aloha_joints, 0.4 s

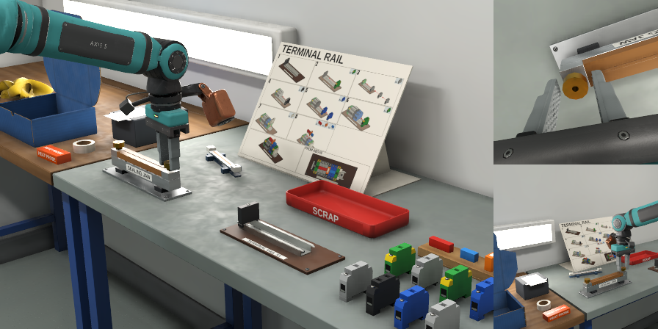R joints 25 -6 115 0 71 14, 532 -215 76, 0 0 -100, 63 78 0, 36. Camera -1008 -910 635, 90 30 -32, 31 -95 -3
[0.430, -0.107, 2.007, 0.005, 1.239, 0.245, 0.33]

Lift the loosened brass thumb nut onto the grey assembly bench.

[0.428, -0.109, 2.009, 0.003, 1.234, 1.338, 0.33]
